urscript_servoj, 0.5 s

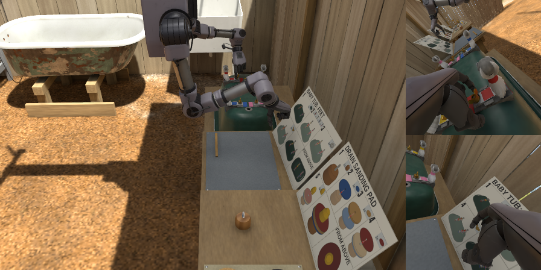R joints 4 -5 114 14 -86 -31, 465 -190 168, 0 0 -100, 84 54 0, 30, tips 15 15 124, 23 77 125, 5 43 74, -11 40 66, -27 38 59. L joints 4 44 69 82 -86 -104, 347 499 48, 1 0 -100, -10 100 0, 32, tips 15 -15 124, 24 -81 125, 5 -43 74, -11 -40 66, -27 -37 60. Torso joints 589. Base. Camera 140 -1526 1111, -1 80 -60, 100 -1 -3
servoj([0.0612, -0.0937, 1.9947, 0.2526, -1.5094, -0.5403]) # right
rq_move(175) # right
set_thumb([0.015, 0.015, 0.124]) # right
set_index([0.023, 0.077, 0.125]) # right
set_middle([0.005, 0.043, 0.074]) # right
set_ring([-0.011, 0.040, 0.066]) # right
set_little([-0.027, 0.038, 0.059]) # right
servoj([0.0644, 0.7684, 1.2073, 1.4261, -1.5001, -1.8214]) # left
rq_move(171) # left
set_thumb([0.015, -0.015, 0.124]) # left
set_index([0.024, -0.081, 0.125]) # left
set_middle([0.005, -0.043, 0.074]) # left
set_ring([-0.011, -0.040, 0.066]) # left
set_little([-0.027, -0.037, 0.060]) # left
set_torso([0.589])
set_base([0.000, 0.000, 0.0000])

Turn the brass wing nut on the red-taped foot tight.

servoj([0.0600, -0.0961, 1.9953, 0.2501, -1.5088, -0.5416]) # right
set_index([0.024, 0.077, 0.125]) # right
set_ring([-0.012, 0.041, 0.065]) # right
set_little([-0.027, 0.038, 0.060]) # right
servoj([0.0347, 0.7974, 1.2088, 1.4629, -1.4916, -1.8402]) # left
rq_move(173) # left
set_index([0.023, -0.078, 0.125]) # left
set_little([-0.027, -0.037, 0.059]) # left
set_base([0.000, 0.000, 0.0002])
